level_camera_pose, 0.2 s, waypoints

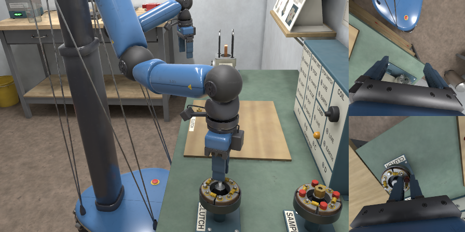R 84 468 570, 0 100 0, 39 0 92, 20. L 31 439 1408, 0 100 0, -30 0 95, 94. Base. Camera 593, -2 48 88, 100 5 0
R521617393500600500539500592020 L508610602500600500470500595094 B500500500

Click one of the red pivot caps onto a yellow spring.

R521615392500600500539500592020
